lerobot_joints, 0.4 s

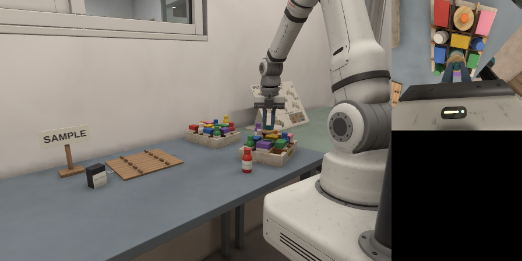R joints 19 17 122 0 42 31, 461 -140 129, 0 0 -100, -77 -64 0, 17. Torso joints 521. Base. Camera -208 583 368, 83 -49 -25, -51 -86 -3
{"j1.pos": 19.3, "j2.pos": 16.7, "j3.pos": 121.5, "j4.pos": 0.1, "j5.pos": 42.0, "j6.pos": 30.7, "grip.pos": 15, "t1.pos": 520.5, "forward.pos": 0.0, "left.pos": 0.0, "turn_left.pos": 0.0}

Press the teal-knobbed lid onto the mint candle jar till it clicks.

{"j1.pos": 19.5, "j2.pos": 20.0, "j3.pos": 122.6, "j4.pos": 0.2, "j5.pos": 37.6, "j6.pos": 30.4, "grip.pos": 0, "t1.pos": 520.5, "forward.pos": -0.2, "left.pos": 0.0, "turn_left.pos": 0.0}
